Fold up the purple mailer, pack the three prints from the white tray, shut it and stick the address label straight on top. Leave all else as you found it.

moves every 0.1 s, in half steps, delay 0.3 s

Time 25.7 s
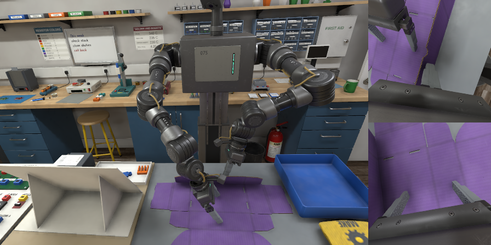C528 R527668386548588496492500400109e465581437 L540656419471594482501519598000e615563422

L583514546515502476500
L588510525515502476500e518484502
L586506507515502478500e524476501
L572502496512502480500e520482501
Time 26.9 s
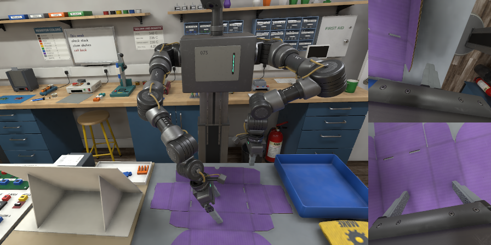C528 R527668386547588496492500400109e465581437 L570658434500600500507500600000e622558423

L508510469500502500500
L510510450
L504502439
L497496434
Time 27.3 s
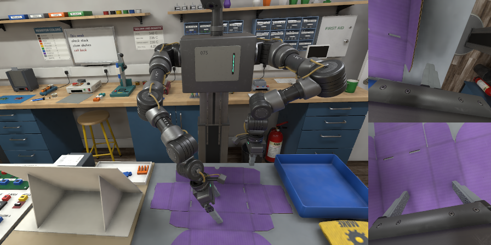C528 R527668386548588496492500400109e465581437 L571658433500600500507500600000e622558423

L493492432e490484497
L489496431e481486496
L483500434
L470506441
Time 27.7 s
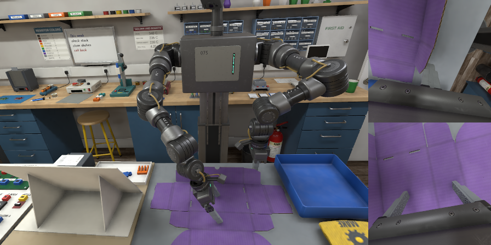C528 R527668386547588496492500400109e465581437 L571658422500600500508500600000e623557423

L457508449
L447512463
L438518476
R503520504 L436522492
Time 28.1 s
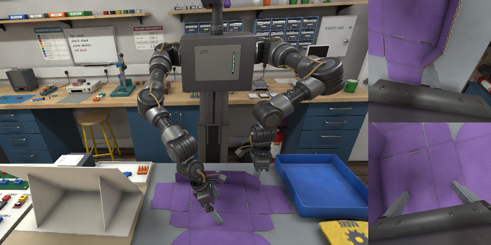C528 R527668386547588496492500400109e465580437 L567658410500600501508499600000e615557422

L438522506
L439524524
L443528540
L458528548500500500500e472518504
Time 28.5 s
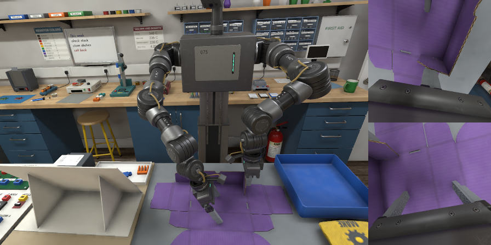C528 R527668386547588496492500400110e465580437 L557660406501600500508500600000e604559422

R502520502 L477530552e484518502
R504520501 L487530542
hold
R502520502
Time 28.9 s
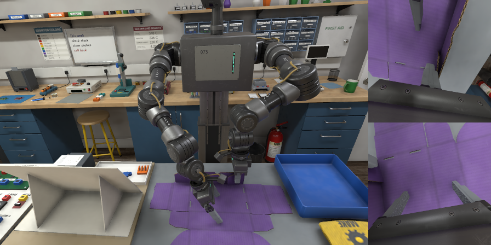C528 R527668386547588497493500400109e465580437 L548660413501600500508500600000e599560422

R504520501
L493526495
L500524472
L516512441
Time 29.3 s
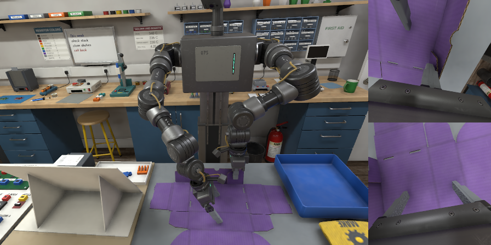C528 R527668386547588497493500400109e465581437 L548660416501600499508501600000e599560422

L532488419
L546482409
L558480408
L569484412500496500500
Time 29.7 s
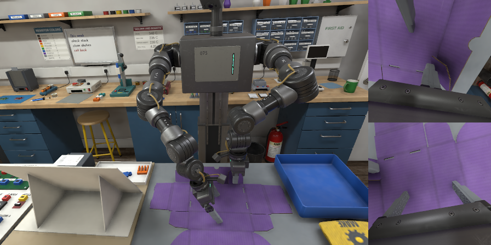C528 R527668386548588497493500400110e465581437 L549662410500600500508500600000e600561422

L586492418500492500500e540486499
L591502423e534492499
L590512419498500498500
L562526423496508499500
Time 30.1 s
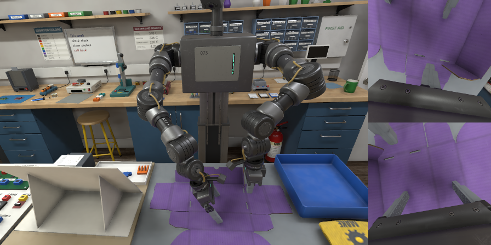C528 R527668386547588497493500400110e465581437 L561659393500600500506500600000e606558421

L527546432496516497500
L500554452496518497500
L489552475498512498500e455554512
L485538492
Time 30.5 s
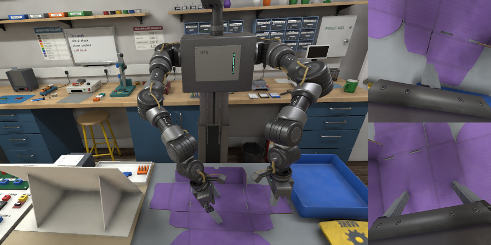C528 R527668386547588497493500400110e465580437 L577661378500600499508501600000e605562422

L480522501
L480508501494500501500
L484504500484500502500
L492504497470502504500
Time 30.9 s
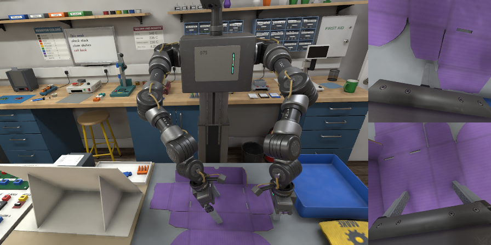C528 R527668386547588497493500400110e465580437 L575670373502600497515502599000e598570423

R504520501 L492502497458502506500
R502520502 L490502497458502506500
L490502499467502506500
R502520502 L488502500479496509500
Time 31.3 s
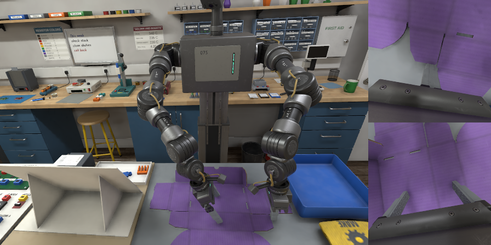C528 R527668386547588497493500400110e465580437 L574669373501599483515517597000e609567423

L488500502490484515500
R504520501 L486492502499476522500
L484478502504478528500
L478466503505488526500
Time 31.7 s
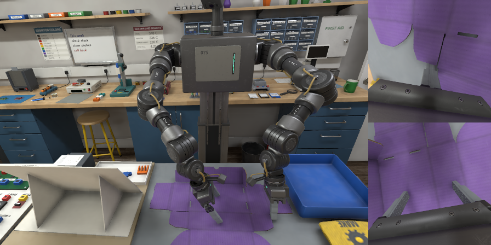C528 R527668386547588497493500400110e465580437 L574669373499592462512538592000e618567423

L472458504505496520500
L462458503501504510500e501472496
L448460503501510504500e477470491
L440470504500512498500
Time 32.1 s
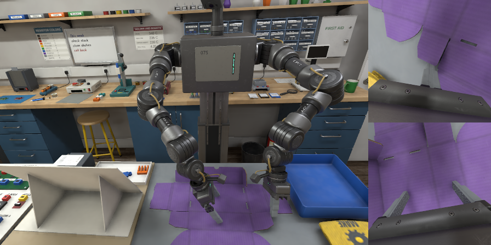C528 R527668386547588497493500400110e465580437 L573664374490592462495538593000e625565424

L430478503499512496500
L430490503499508496500
L430504501500506498500
L436522502
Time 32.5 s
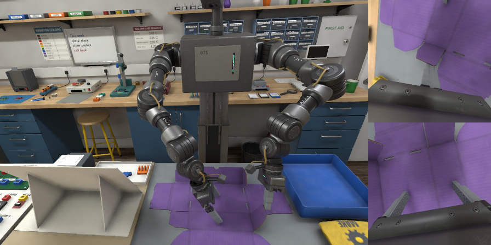C528 R527668386547588497493500400110e465580437 L563656375487592462500538593000e619561423

L442536502
L454544502
L468546500
L480540499500500500500e466524504
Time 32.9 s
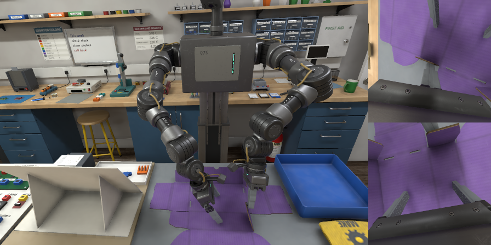C528 R527668386547588497493500400110e465580437 L550657376487592463503538592000e607564422

L490532497
L496520497
L500510498
L502494500504500499500
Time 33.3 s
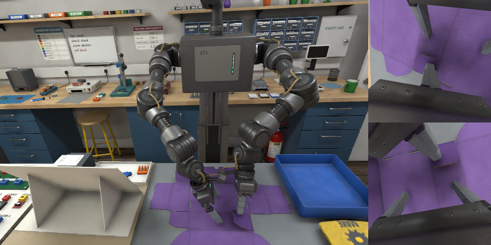C528 R527668386547588497493500400110e465581437 L543665376487592463504538592000e600569423

L504472503510500499500
L505446509516502498500
L504424518522504499500
R502512500 L499422534527504505500
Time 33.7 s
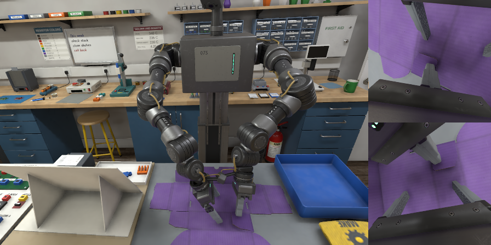C528 R527668386547588497493500400110e465581437 L543666377488592464504537593000e600568423

R498496498 L491436556530504512500
R496482497500502500500 L486456562528504516500e540474499
R493468495 L484472559522504517500e532486498
R494468497 L486482544514502512500
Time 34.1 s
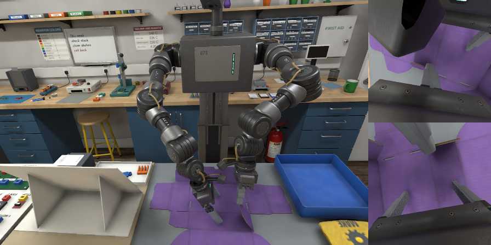C528 R527668386547588497493500400110e464580437 L543651382485596478505523597000e605559421

hold
L497498506502500502500
hold
R500502498
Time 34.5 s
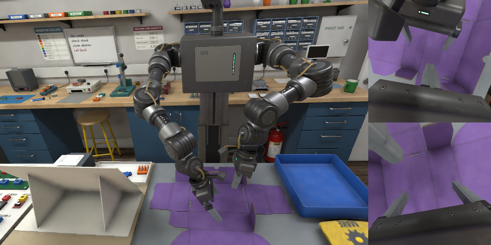C528 R526663385547588496492500400110e462577436 L540646392475597491505511599000e610557421

hold
hold
hold
R500500502
